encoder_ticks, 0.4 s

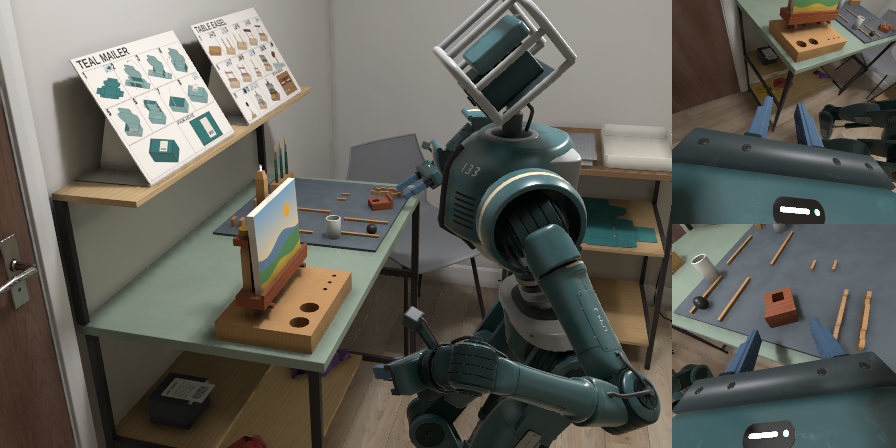R joints 134 130 -109 40 -59 86 -97, 123 -746 52, 86 13 -49, 13 -99 -3, 68. L joints -26 40 50 120 -70 90 122, 312 357 167, 44 -76 -48, -87 -50 -1, 32. Torso joints 372. Base. Camera 441 1317 835, -5 -92 -39, -100 6 -3
3571,3526,806,2508,1376,3025,946,68,1748,2502,2614,3409,1254,3069,3440,32,372,0,0,2048

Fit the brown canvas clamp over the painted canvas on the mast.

3574,3533,806,2509,1376,3030,920,68,1748,2502,2614,3409,1254,3070,3440,32,372,0,0,2048
